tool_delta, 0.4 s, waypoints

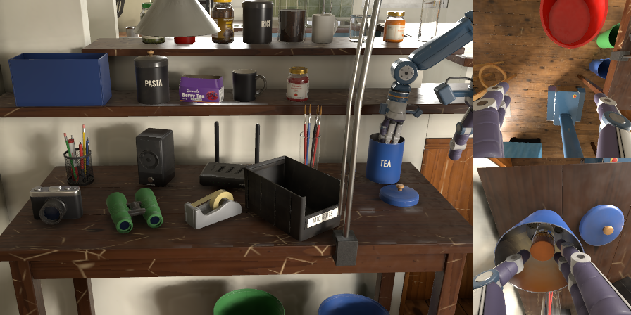R 466 529 1427, -12 99 -4, 4 -3 -100, 39, tips 0 -44 145, 12 15 156, -12 9 155. L 355 282 662, 0 100 0, -3 0 100, 126, tips 0 75 145, 12 -74 147, -12 -74 147. Camera 642, 0 37 93, 100 0 0

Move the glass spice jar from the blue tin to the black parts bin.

R501500506500500500499t500500500i500501501m500500500 L500500500500500500500
